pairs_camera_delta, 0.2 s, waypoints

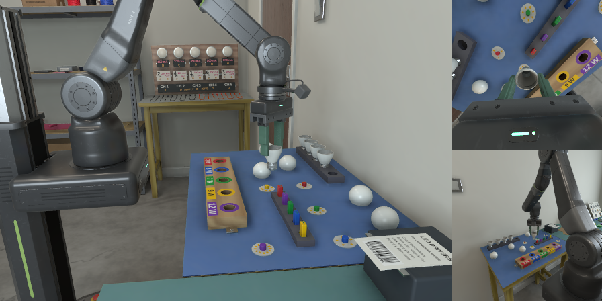R 113 -6 811, 3 96 29, -69 23 -69, 46. Base. Camera 1148, -2 -96 -29

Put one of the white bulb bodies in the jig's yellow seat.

position x=-48 y=+8 z=-20 rotation rx=-0.1 ry=+0.0 rz=+0.3 grip=-4 | base forward=+0 left=+0 turn_left=+0.0
